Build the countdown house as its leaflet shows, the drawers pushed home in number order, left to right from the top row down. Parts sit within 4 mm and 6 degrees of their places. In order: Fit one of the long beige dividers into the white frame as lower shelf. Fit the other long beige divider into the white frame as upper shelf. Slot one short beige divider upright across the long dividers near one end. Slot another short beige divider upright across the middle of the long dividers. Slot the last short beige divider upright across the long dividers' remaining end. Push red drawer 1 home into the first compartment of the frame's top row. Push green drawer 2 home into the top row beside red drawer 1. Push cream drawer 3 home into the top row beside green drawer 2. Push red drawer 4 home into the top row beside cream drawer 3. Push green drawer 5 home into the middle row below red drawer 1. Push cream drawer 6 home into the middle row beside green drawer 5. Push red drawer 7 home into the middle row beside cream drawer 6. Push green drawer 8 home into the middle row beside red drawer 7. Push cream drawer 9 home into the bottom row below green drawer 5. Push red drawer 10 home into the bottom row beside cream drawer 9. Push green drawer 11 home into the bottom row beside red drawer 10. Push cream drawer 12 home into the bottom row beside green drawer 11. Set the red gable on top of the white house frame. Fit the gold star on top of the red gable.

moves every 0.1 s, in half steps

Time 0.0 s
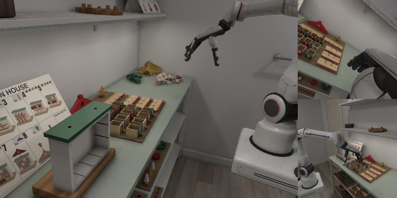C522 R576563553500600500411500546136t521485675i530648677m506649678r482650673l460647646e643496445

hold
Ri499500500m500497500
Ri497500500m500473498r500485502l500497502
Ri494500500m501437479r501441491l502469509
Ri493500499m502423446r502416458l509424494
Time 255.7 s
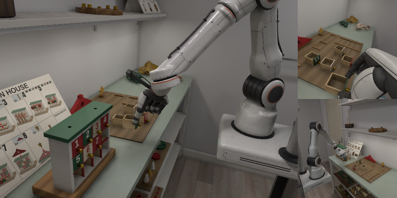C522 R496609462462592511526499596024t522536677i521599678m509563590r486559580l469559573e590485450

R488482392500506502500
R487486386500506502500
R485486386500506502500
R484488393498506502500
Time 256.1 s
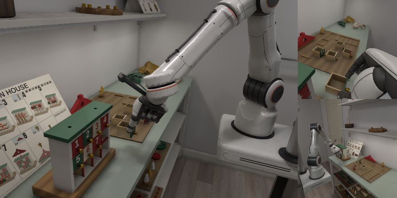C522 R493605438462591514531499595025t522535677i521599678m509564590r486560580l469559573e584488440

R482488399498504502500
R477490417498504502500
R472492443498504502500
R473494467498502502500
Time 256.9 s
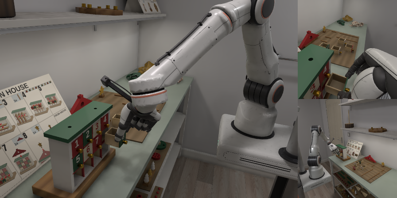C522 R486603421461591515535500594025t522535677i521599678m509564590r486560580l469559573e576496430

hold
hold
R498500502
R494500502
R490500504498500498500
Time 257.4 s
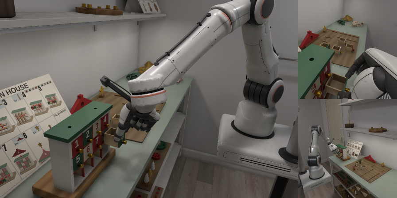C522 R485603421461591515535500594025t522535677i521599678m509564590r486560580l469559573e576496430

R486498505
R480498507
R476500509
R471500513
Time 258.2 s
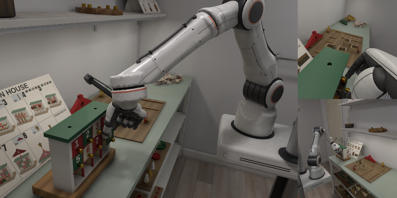C522 R474604424462591514535500594025t522536677i521599678m509564590r486560580l469559573e570500430

hold
hold
hold
R502500502t501507499i501492499
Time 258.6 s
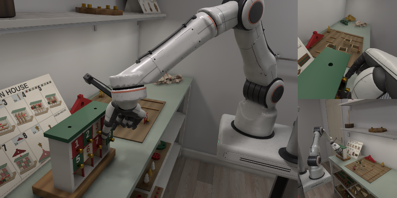C522 R473604424462591514535500594024t520536677i521599678m509564590r486560580l469559573e570500430

Rt500499500i500499500
R502502502i500501500
R504502500t500498500i500501500
R508502500t500498500i500502500
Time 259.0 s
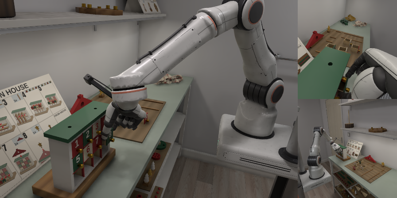C522 R474604424461591514535500594028t520534677i521601678m509564590r486560580l469559573e570500430

R512500500t500497500i500503500
R522500497t500496500i500504500
R530500499502500502500i500502500m500499504r500499502l501498503
R531502517502500504500t501497500m500498510r501496505l501497504
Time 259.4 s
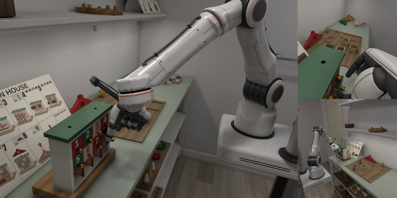C522 R478605424461591514535500594033t520530677i521605678m509564590r486560580l469559573e572498430

R525506533502500504500t501499500i500499500m500497511r500498508l501497508
R515506531m500499510l500500505
R505504522500500502500m500500503r500500504l500500504
R495502514m500500503r500500503l501500502
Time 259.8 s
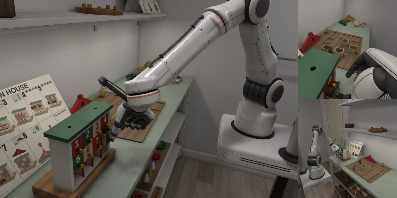C522 R480607430458590515534500594032t521529677i521604678m509561602r486557589l469556581e574496433

R486498511m500501503r500500503l501500502
R478498511r500500503l501500502
R476498511r500500503l500500503
R482498509r500500503
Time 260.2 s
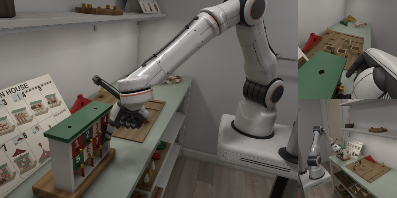C522 R476607432459590515535500594033t521529677i521604678m509562605r486557593l470556584e572497433

R492498504
R498498502
hold
hold
R508498500t501500500
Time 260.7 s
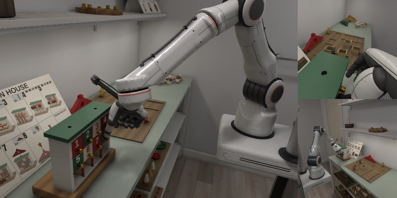C522 R475607432459590515534500594033t521529677i521604678m509562605r486557594l469556585e571498433

R516498497
R530498495
R540498500
R543500524
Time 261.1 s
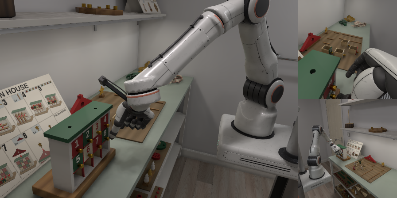C522 R481607432458590515534500594033t522529677i521604678m509562605r486557594l469556585e574495434

R538500553500502500500
R529502579500502500500
R522502595
R518504603
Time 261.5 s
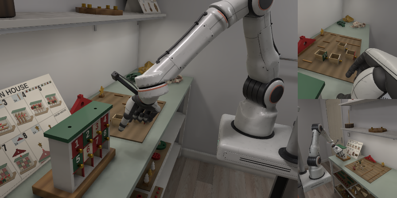C522 R487607447458589515535500594033t522529677i521604678m509562605r486557594l469556585e580490441

R514504604502502500500l501499500
R514502606
R514502606502502502500
R512502608
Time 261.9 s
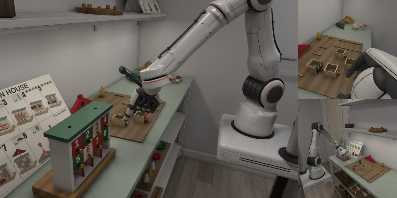C522 R490609472457589515535501594033t522529677i521604678m509562605r486557594l470555585e584487450

R512504606
R512502606
R512504608502504500500
R512502608502504502500
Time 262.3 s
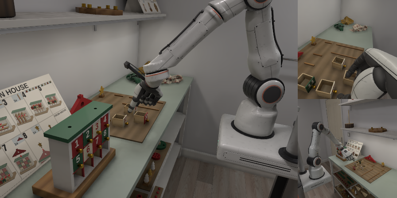C522 R492610495458589515536501593033t522529677i521604678m509562605r486557594l470555585e587485457

R512504606
R514506608
R512506604
R512510598
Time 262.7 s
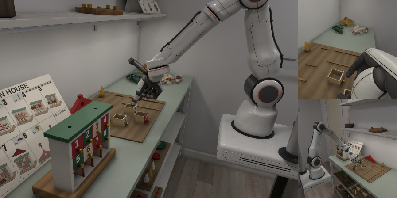C522 R494612518457589516536501593033t522529677i521604678m509562605r486557594l470555585e588485464

R510518590
R507524566504504502500
R506528544
R503522520
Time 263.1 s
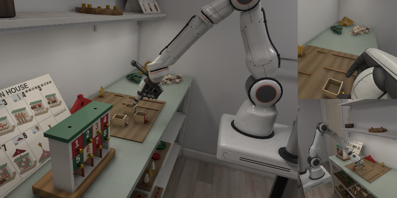C522 R496617531457589517537501593033t522529677i521604678m509562605r486557594l470555585e584487469

R500512508
R500504502
hold
R502498500500500500500
hold
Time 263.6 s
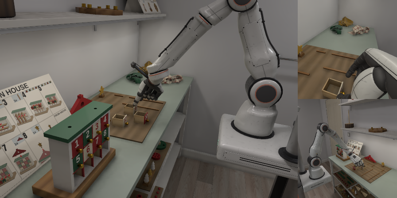C522 R495618531457588517537500593033t522529677i521604678m509562605r486557594l470555585e582488469

hold
R500508500
R500520500500502502500
R500532500
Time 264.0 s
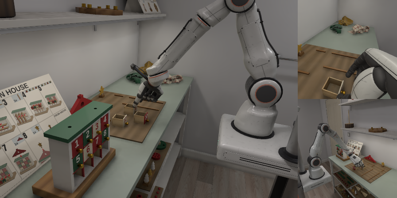C522 R495622531456588518538500592033t522529677i521604678m509562605r486557594l470555585e580489470

R500538500
R494530502
R488514504
R488504504
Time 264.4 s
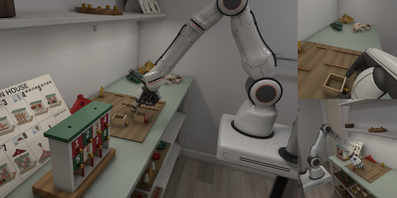C522 R493627532456588518538500592033t522529677i521604678m509562605r486557594l470555585e574492471

R492500504
R496498502
hold
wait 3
Rt500503500i500496500
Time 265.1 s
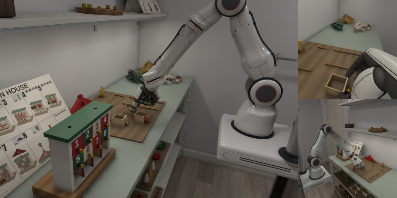C522 R492627532456588518538500592033t522529677i521604678m509562605r486557594l470555585e573492472

Rt500505500i500494500
Rt500505500i500494500
Rt500505500i500494500
Rt500501500i500497500
Rt500506498i501492498m500500498r500500498l500501499
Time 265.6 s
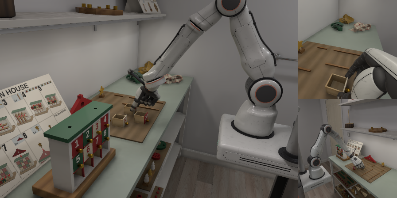C522 R492627532456588518538500592026t522533677i521599679m509562605r486557594l470555585e573492472

Rt501512498i502487497m500499495r500500496l501500496
Rt501515496i502485496r500500496
Rm500500495r500500496l501501496
R502492500t501516497i502485497m500500495r500500496l501501496
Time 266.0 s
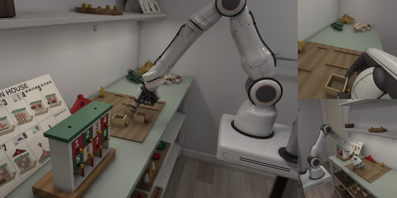C522 R492627532456588518538500592024t522534676i522597678m509561601r486557590l470555581e573492472

R502482500r500500496
R502462500i501485497m500500496r500501496l500501497
R502446498m500500496r500501496l500501497
R503440486
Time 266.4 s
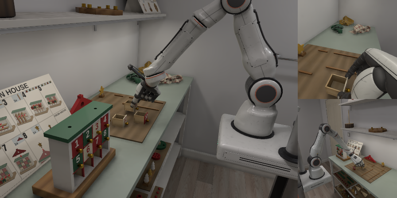C522 R492620532456588518538500592024t522534676i521598678m509562595r486558585l470557576e578489470

R503444468m500500496r499501496l500501497
R502458440
R503474414m500501497r499501497l500501498
R502488396
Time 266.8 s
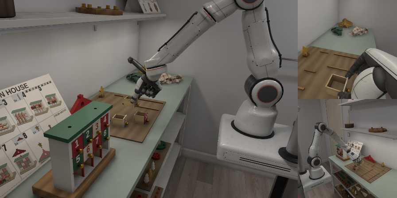C522 R492611522456588518538500592024t522534676i521598678m509562591r486558581l469558574e586486465

R502496390500498502500m500502498r500502499l500501499
R503500386500498502500
R503502388
R501504388498498500500r499502499
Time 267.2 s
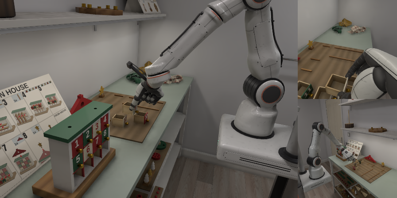C522 R493610495455587519538499592025t522534676i521598678m509564589r486560580l469559573e587485457

R501506388
R501508388498498500500
R502510390
R500512390498498502500
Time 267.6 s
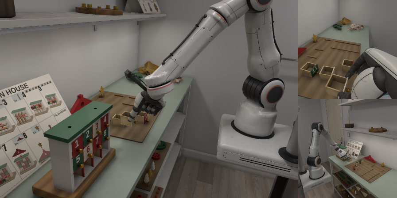C522 R493612471455587520538499592025t522534676i521598678m509564589r485561580l469560572e584487449

R500514390
R499514388
R499512388498496500500
R497512386
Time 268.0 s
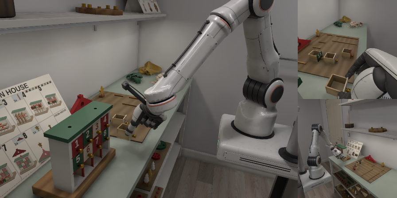C522 R492615446454587520537499593025t522534676i521598678m509564589r485561580l469560572e579491438

R495514388
R490512390498498502500
R484508393
R478504393
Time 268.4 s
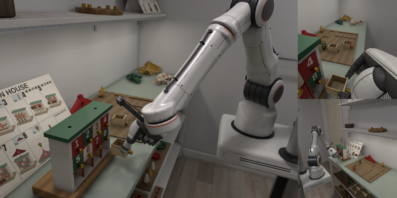C522 R490617422453586520537499593025t522534676i521598678m509564589r485561580l469560572e575499426

R472502391
R468500391498496502500
R464500393
R462500401
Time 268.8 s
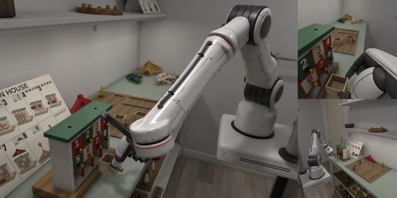C522 R483617398453586519536499593025t522534676i521598678m509564589r485561580l469560572e569510414

R460500412498498504500
R459498434
R460498460
R469498483
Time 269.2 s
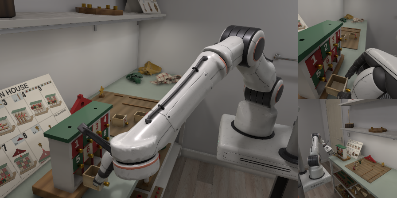C522 R475617383453586519536499593025t522534676i521598678m509564589r485561580l469560572e564523406

R482498495
hold
hold
Rt500515497
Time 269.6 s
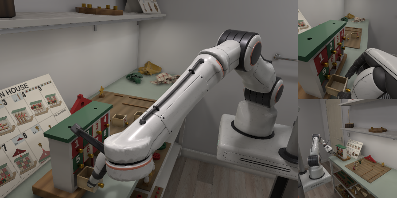C522 R472617382452586518535500594025t522534676i521598678m509564589r485561580l469560572e563524405

hold
R500500502
R498500504500498500500
R492498506500498498500
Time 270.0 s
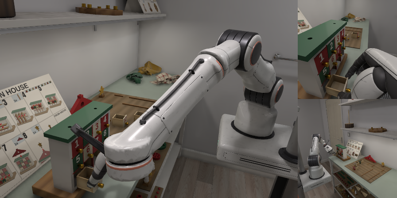C522 R472617383452586518535500594025t521534676i521598678m509564589r485561580l469560572e563524405

R484498509498498498500
R476500511
R467500513
R461500516
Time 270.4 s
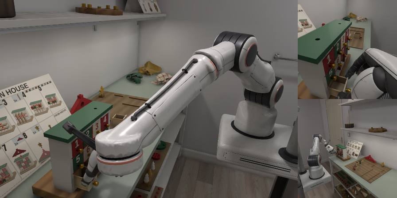C522 R466617384453586517534500594025t521534676i521598678m509564589r485561580l469560572e561526406

R465500515500500500500
R472498511
R488498504
hold
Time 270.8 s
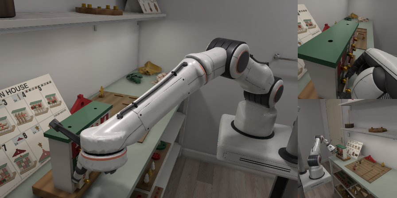C522 R460618387453587517534500594025t521534676i521598678m509564589r485561580l469560572e557531407

R502498502
hold
Rt500511498i502488498
R502500502t500504499i501496499
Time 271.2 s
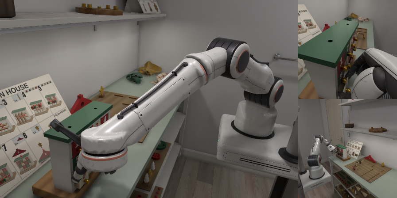C522 R460618387453586517534500594025t521534676i521598678m509564589r485561580l469560572e557530407

Rt500499500i500501500
Rt500499500i500501500
R504500502t500498500i500502500
R508500500t500498500i500502500
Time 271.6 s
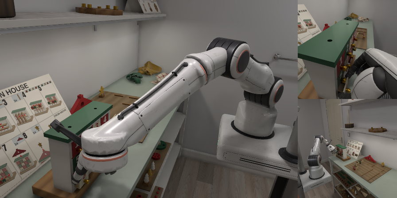C522 R460618387453586517534500594028t521532677i521600678m509564589r485561580l469560572e557530407

R514500497t500495500i500506500m500499503r500499502l500499502
R522500497500500498500t500497500i500504500m500499508r500500505l500500504
R530500501m500497511r500497508l500498505
R529502515498500498500m500498510r500499504l502497508
